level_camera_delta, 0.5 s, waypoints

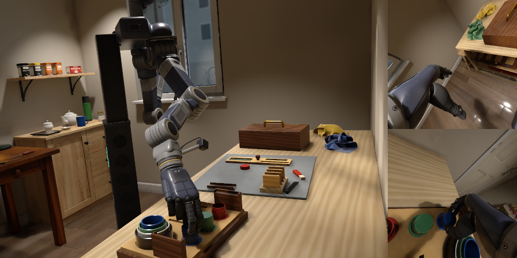R -41 361 716, 0 100 -2, 37 -2 -93, 32, tips 14 22 124, 24 70 125, 5 70 125, -10 42 56, -22 42 51. L -77 167 1907, 0 100 0, -84 0 -54, 96, tips 15 12 123, 21 -106 124, 4 -106 125, -13 -107 122, -28 -104 102. Base. Camera 432, -2 18 98, 100 9 0

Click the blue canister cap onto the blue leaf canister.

R500507501500500500485t504534488i498483495m500483494r500500500l500500500 L500500500 B500500500
